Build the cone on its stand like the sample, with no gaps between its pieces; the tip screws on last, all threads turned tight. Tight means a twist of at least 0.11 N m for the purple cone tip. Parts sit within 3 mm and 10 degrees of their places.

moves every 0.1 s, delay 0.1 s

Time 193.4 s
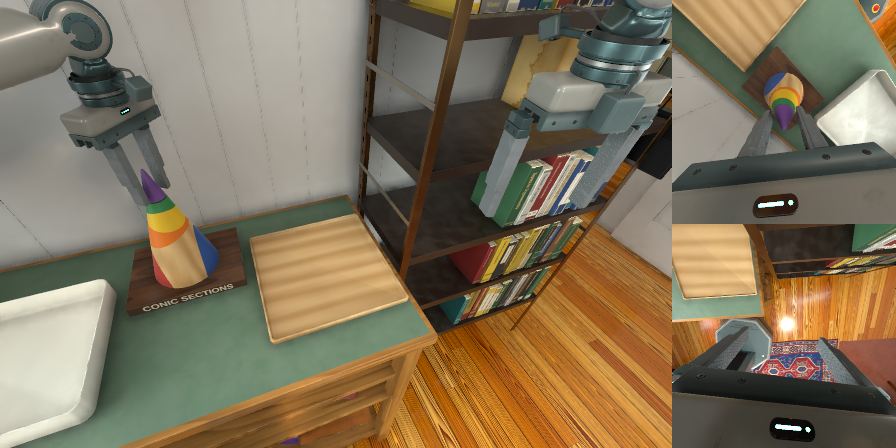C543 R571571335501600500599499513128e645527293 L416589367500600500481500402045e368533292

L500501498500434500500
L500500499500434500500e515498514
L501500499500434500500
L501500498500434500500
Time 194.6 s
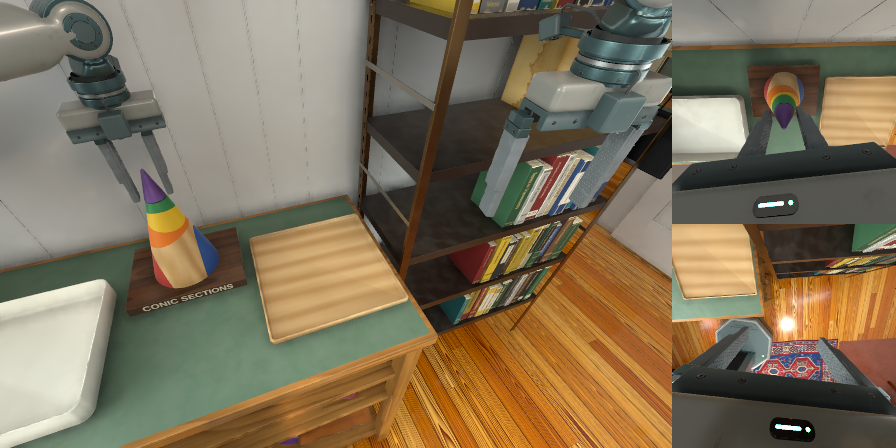C543 R571571335501600500599499513128e645527294 L416589367500600500584500554045e368527290

L500500498500434500500
L500500499500433500500e515499514
L500500499500433500500
L500500498500434500500
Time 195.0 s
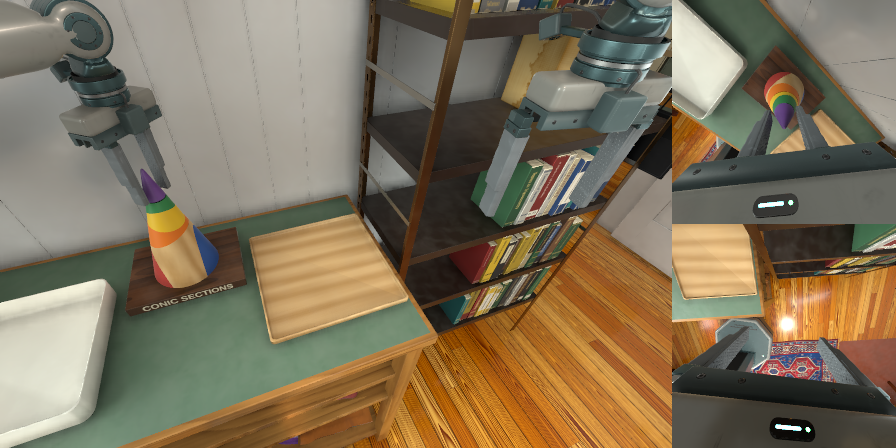C543 R571571335501600500599499513128e645527294 L416589367500600500523500597045e369524290

L500500498500434499500e515498514
L500501498500438500500
L500500498500455500500
L500500498
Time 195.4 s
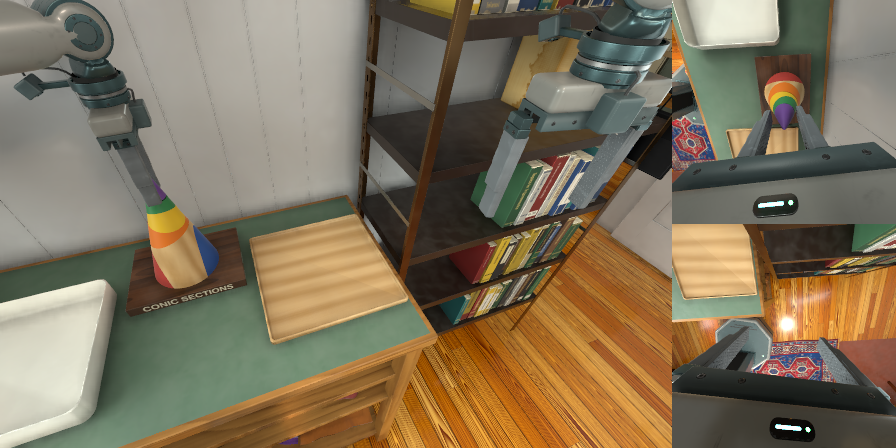C543 R571571335501600500599499513128e645527294 L416590367500600499450501587045e370521289

hold
L500501498501498500500
hold
hold
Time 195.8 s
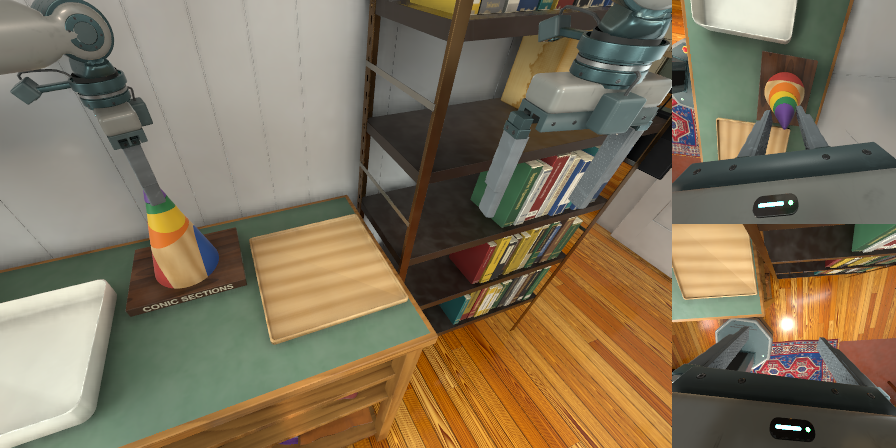C543 R571571335501600500599499513128e645527293 L416590367500600500439500579045e370520289

hold
L500500499500500500493
hold
L500500498500500500493
